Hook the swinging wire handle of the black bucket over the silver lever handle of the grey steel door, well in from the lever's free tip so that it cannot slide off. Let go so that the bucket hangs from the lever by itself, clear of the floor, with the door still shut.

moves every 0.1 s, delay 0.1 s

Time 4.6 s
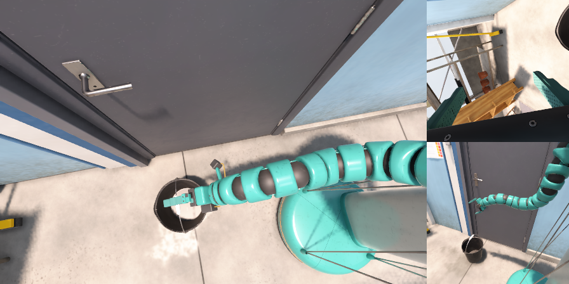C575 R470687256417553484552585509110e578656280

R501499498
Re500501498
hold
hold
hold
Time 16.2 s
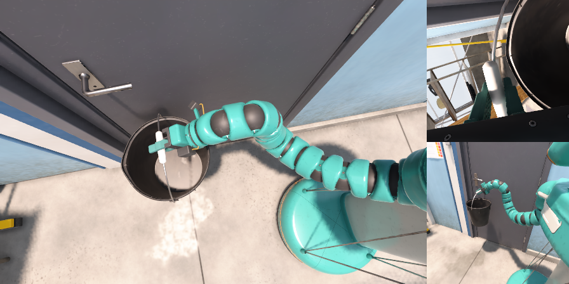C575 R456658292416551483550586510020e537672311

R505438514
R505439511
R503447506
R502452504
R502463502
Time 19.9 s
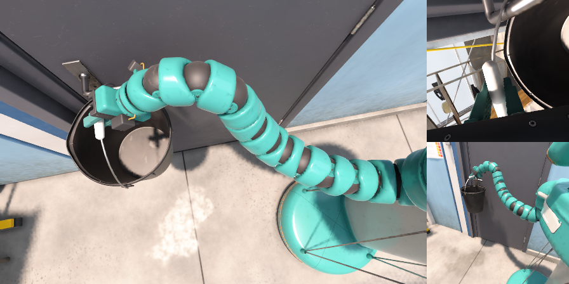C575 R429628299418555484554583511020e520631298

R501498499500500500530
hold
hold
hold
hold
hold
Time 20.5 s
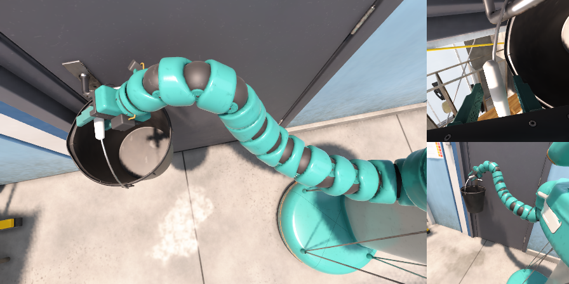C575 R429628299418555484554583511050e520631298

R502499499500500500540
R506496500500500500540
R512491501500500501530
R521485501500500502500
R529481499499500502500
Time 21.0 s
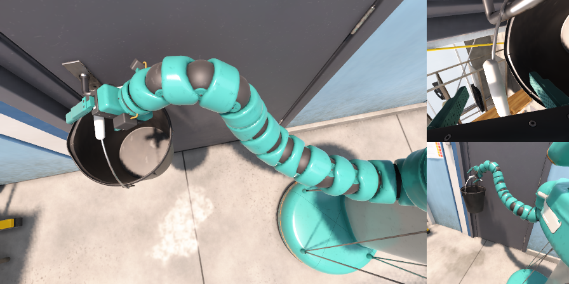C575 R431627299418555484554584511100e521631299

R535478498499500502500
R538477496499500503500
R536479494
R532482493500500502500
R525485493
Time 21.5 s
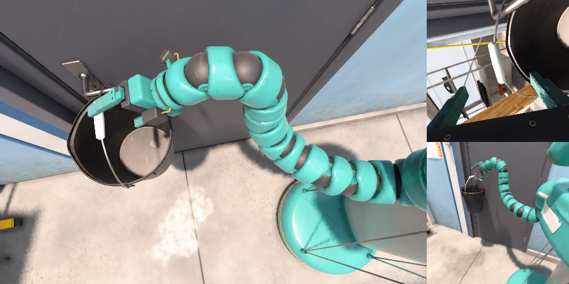C575 R448616298415550484549587510100e528632304

R517490496
R509494497499499500500
hold
hold
hold
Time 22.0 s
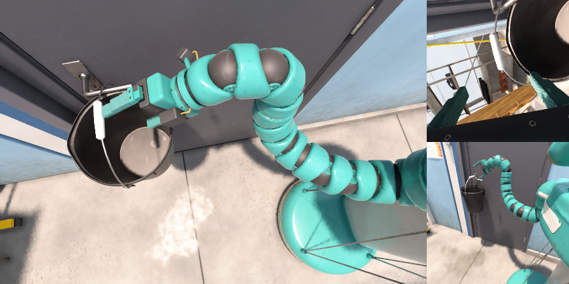C575 R455612296414548483547588510100e532631306

R502499499
hold
hold
hold
hold
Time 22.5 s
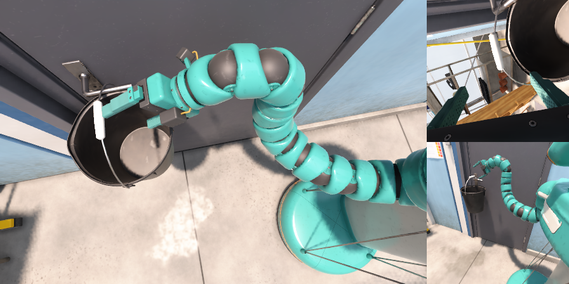C575 R456612296414548483548587510100e532631306

hold
hold
hold
hold
hold
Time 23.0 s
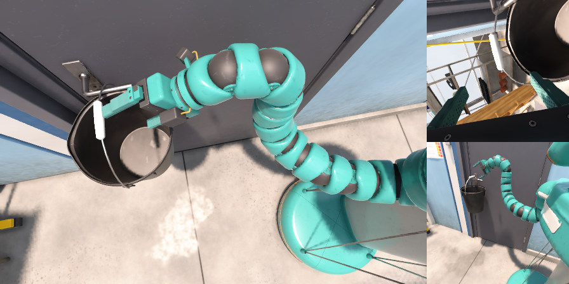C575 R456612296414548483548587510100e532631306

done
